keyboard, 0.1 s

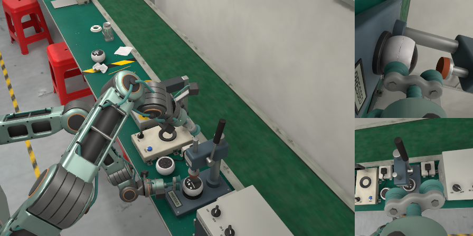R 40 696 709, 50 79 36, 59 -1 -81, 40. L 17 1108 817, 98 4 20, 4 -100 0, 0. Camera 1192, 1 69 73, 100 -1 0

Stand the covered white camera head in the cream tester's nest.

L> d5 w1
